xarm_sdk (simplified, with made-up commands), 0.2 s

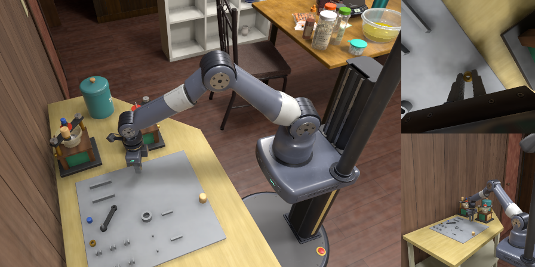R 628 -129 38, 1 0 -100, -31 -95 0, 18. Base. Camera 645 656 977, -22 -67 -71, -95 33 -1
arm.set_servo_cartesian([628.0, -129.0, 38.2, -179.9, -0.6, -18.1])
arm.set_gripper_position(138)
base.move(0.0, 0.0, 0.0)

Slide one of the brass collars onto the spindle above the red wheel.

arm.set_servo_cartesian([627.3, -133.6, 79.4, -179.8, -0.5, -18.1])
arm.set_gripper_position(0)
base.move(0.0, 0.1, 0.0)
